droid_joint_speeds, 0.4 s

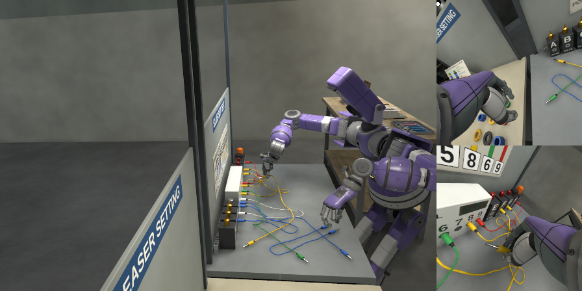R joints 122 55 -112 111 67 -104 149, 460 -331 123, 3 0 -100, -5 -100 0, 8, tips 15 34 124, 24 57 126, 6 58 125, -10 43 55. L joints 137 86 -107 124 66 -69 53, 460 349 223, 0 0 -100, -99 -17 0, 25, tips 15 -27 124, 24 -67 125, 6 -67 125, -10 -40 66. Torso joints 442. Base. Camera 1074 1312 899, -19 -93 -32, -97 22 -5

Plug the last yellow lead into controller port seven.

[-0.16, -0.27, 0.09, -0.51, 0.19, -0.04, 0.24, 1.00, 0.003, 0.000, -0.001, 0.000, 0.000, 0.000, 0.000, 0.000, 0.000, 0.000, 0.000, 0.000, 0.00, 0.00, 0.00, -0.01, 0.00, 0.00, 0.00, 0.74, 0.000, 0.000, 0.000, 0.000, 0.000, 0.000, 0.000, 0.000, 0.000, 0.000, 0.000, 0.000, 0.000, 0.000, 0.000, 0.000]
